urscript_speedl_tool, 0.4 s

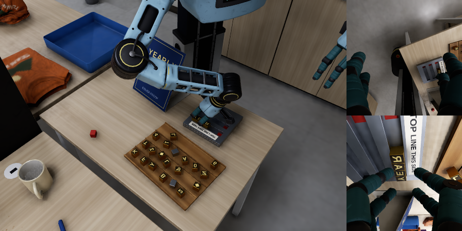R 102 766 682, -30 91 29, -69 1 -72, 29, tips 19 -23 132, 19 22 131, -19 21 131, -19 -21 131. L 442 475 580, 0 100 0, -88 0 -48, 112, tips 19 66 131, 19 -66 131, -19 -66 131, -19 66 131. Base. Camera 836, 0 75 67, 100 0 0

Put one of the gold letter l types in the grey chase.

speedl(in_tool([-0.061, 0.159, 0.027, 0.48, 0.00, 1.05]), a=5) # right
rq_move(191) # right
set_thumb([0.000, 0.003, -0.001]) # right
set_index([0.000, -0.003, 0.000]) # right
set_middle([0.000, 0.000, 0.000]) # right
set_ring([0.000, 0.000, 0.000]) # right
speedl(in_tool([0.000, 0.001, 0.000, 0.00, 0.00, 0.00]), a=5) # left
rq_move(0) # left
set_thumb([0.000, 0.000, 0.000]) # left
set_index([0.000, 0.000, 0.000]) # left
set_middle([0.000, 0.000, 0.000]) # left
set_ring([0.000, 0.000, 0.000]) # left
set_base([0.000, 0.000, 0.000])
